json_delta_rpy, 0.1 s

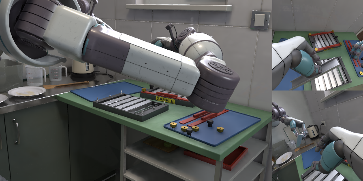R 654 -32 271, -46 67 -59, 71 67 20, 33, tips 22 31 153, 30 85 154, 6 85 155. L 641 189 295, -21 -64 -74, -94 -7 33, 0, tips 21 -50 152, 30 -66 154, 6 -68 154. Base. Camera -315 -945 477, 69 67 -27, 71 -71 2

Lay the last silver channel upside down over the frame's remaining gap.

{"right": {"position": {"x": -1.0, "y": -1.2, "z": -0.1}, "rotation": {"roll": 1.0, "pitch": 3.4, "yaw": -2.4}}, "left": {"position": {"x": 2.4, "y": -9.0, "z": 0.8}, "rotation": {"roll": -2.7, "pitch": 1.1, "yaw": 1.1}}}
